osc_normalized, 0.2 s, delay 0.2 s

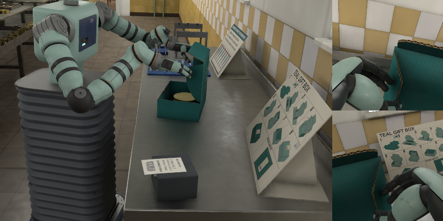R 529 -108 191, 47 68 -56, 84 -55 4, 24, tips 12 21 104, 18 60 105, 2 57 105. L 531 93 192, 46 -69 -55, -84 -53 -4, 27, tips 12 -21 104, 18 -62 105, 3 -59 105. Base. Camera 721 -1482 610, -17 91 -39, 98 20 3

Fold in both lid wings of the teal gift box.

[0.014, -0.145, 0.006, -0.002, 0.011, 0.296, -0.12, 0.003, 0.006, 0.004, 0.000, 0.000, 0.000, 0.000, 0.000, 0.000, 0.014, 0.139, -0.003, 0.018, 0.011, -0.302, -0.09, 0.000, -0.010, 0.003, 0.000, -0.008, -0.002, 0.000, 0.000, 0.000, 0.000, 0.000, 0.000]
